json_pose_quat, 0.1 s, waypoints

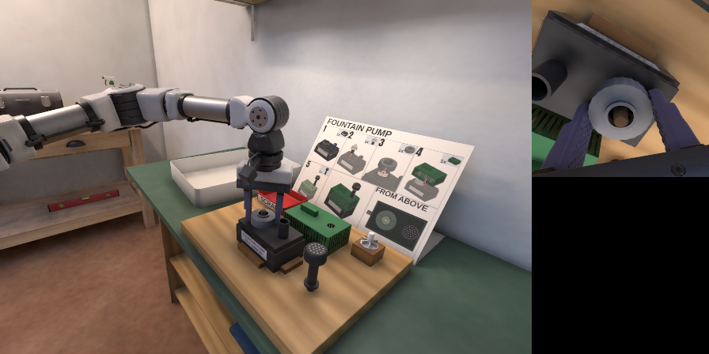R 759 -203 955, 0 1 -100, -70 71 1, 54. Base. Camera 465 -595 1259, 56 73 -39, 81 -59 4
{"arm": {"position": [0.759, -0.203, 0.955], "rotation": [0.001, -0.381, 0.925, 0.003], "gripper": 0.054}, "base": [0.000, 0.000, 0.000]}

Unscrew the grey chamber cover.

{"arm": {"position": [0.759, -0.203, 0.954], "rotation": [0.005, -0.523, 0.852, 0.001], "gripper": 0.045}}
